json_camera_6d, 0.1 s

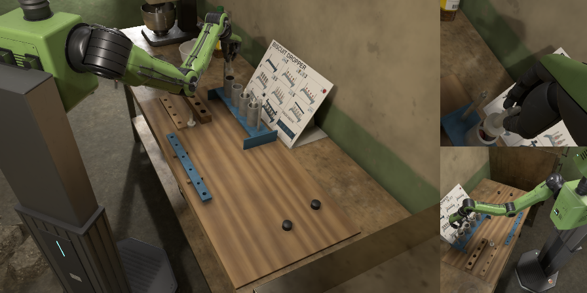R 39 -370 1497, 0 75 66, 61 -53 60, 8, tips 14 35 124, 23 58 125, 6 57 125, -10 43 56. Base. Camera 969, 0 -75 -66
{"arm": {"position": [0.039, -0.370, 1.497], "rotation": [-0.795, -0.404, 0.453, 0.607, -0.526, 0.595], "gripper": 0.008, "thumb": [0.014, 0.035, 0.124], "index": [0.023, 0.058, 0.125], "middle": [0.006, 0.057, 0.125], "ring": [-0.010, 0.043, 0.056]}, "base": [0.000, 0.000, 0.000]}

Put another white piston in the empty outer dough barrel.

{"arm": {"position": [0.039, -0.368, 1.498], "rotation": [-0.790, -0.412, 0.454, 0.613, -0.523, 0.592], "gripper": 0.000, "thumb": [0.014, 0.046, 0.120], "index": [0.022, 0.051, 0.123], "middle": [0.006, 0.052, 0.122], "ring": [-0.010, 0.043, 0.056]}, "base": [0.000, 0.000, 0.000]}
